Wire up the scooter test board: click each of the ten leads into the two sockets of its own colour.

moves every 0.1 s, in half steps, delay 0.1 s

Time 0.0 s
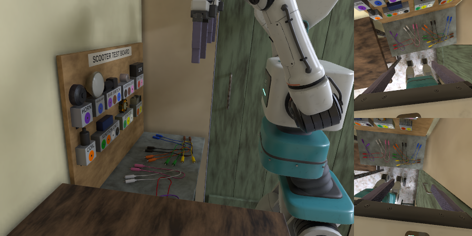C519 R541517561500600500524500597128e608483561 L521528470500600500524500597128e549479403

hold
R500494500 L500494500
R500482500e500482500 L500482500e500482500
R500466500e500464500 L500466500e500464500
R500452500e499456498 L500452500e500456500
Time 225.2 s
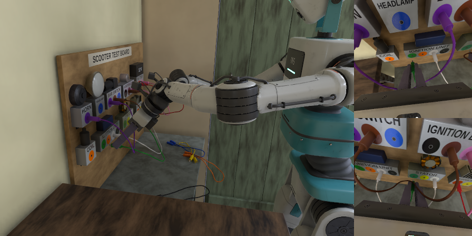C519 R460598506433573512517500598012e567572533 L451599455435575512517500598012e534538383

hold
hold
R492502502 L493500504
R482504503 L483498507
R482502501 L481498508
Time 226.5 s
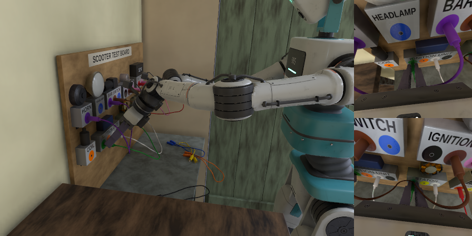C519 R454599507434574512518500598012e563567529 L445599456437577510517500599012e533539391

hold
hold
R486500502 L489500505
R498500501 L501500502e501494483
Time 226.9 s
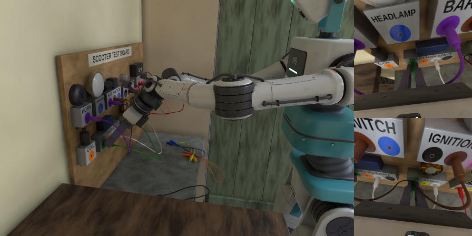C519 R454599507435575512518500598012e563567529 L445599456437577510517501599012e533539390

R500500500 L502500501
R500500500501500502514 L501500502501502502514
R498500501
hold
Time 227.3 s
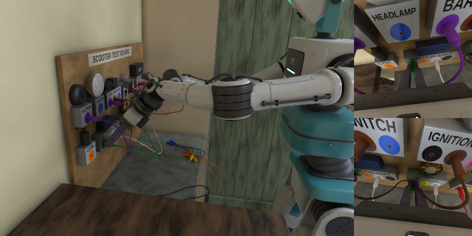C519 R454599507433574512518500598012e564569530 L445599456435575511517500598012e533538389

hold
hold
hold
R504500499 L504500499
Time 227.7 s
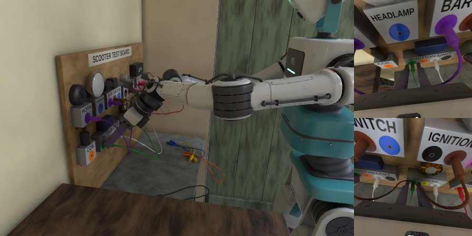C519 R453599507433573512518500598026e564569530 L445599457435575511518500598026e533538389

R516494497 L518492497
R532484495 L535482492
R552472491 L555470488
R567464486501500502500 L571462487501498502500
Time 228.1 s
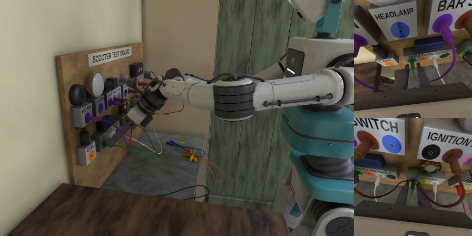C519 R458596506433573512518500598026e567572532 L451596456435575511518500598026e534537383

R575456486500498506500 L579452485503496510500e512476449
R581450486501494510497e532526537 L583446484502494514497
R585452485500490513500e537526541 L590454482503486516497
R587460485498486513500e544528541 L595464482503480516500
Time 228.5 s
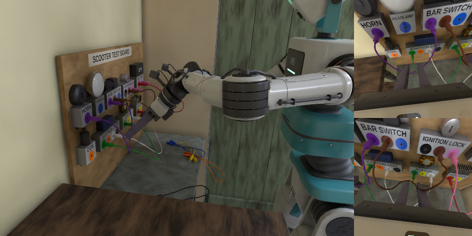C519 R475586503428569510514501599026e574578540 L469585452429569510514500599026e536532372

R591474483497484509508 L597480482501474510500
R592488481495482506500 L596498480502472506500
R584516475494480502500 L577536477501472502500
R569544471493478498500 L550570473499470498500
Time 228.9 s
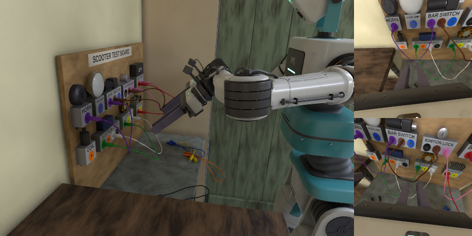C519 R495582499423564498501504600023e586585548 L489583448423564498496498600023e536536375

R535574471493478496500 L524594476498468494500
R506592471492478494500 L504602478498470492500e499552540
R493600471491478492500 L496606478498470494500e502550535
R490598472492478494500 L496604480499472496500e507554531
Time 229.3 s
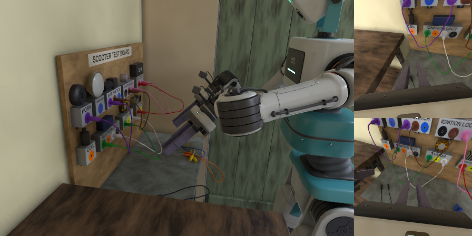C519 R502598492427566482485510598024e598591552 L493603443428567480472499596023e535548384

R490596472493480496500 L496604480499476498500e511554530
R490594474493484498500 L496600480500478500500
R491588476494488500500 L497594482500482500500
R494576479496490499500 L498582486501488502500
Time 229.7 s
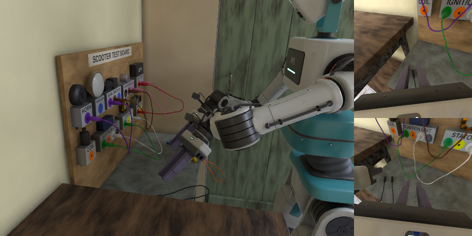C519 R499620486432566469472516595024e603593552 L493626438434567466455500589023e539560390

R495558485 L497562488
R497542488 L498542492e506512500
R498522492 L499522496
hold
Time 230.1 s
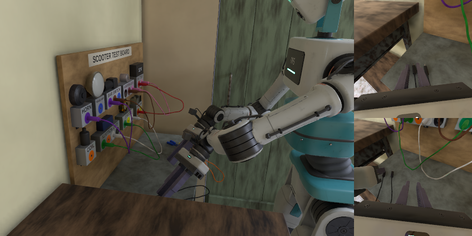C519 R498631483433566466469517594024e604595550 L492639436435567464451500587023e541564391

hold
hold
hold
L498508499
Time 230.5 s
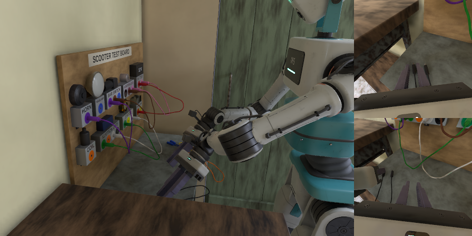C519 R498631483433566466469517594024e604595550 L492639436435567464452500588023e541564391

L496516499501502498500
L496522501501504498500
L498522501
L500520500
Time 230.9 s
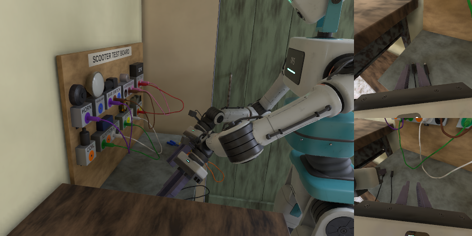C519 R498631483433566466469517594024e604595550 L491642436435568466453500588023e541566391

L500516500
hold
L500502500
L500500500500500500477
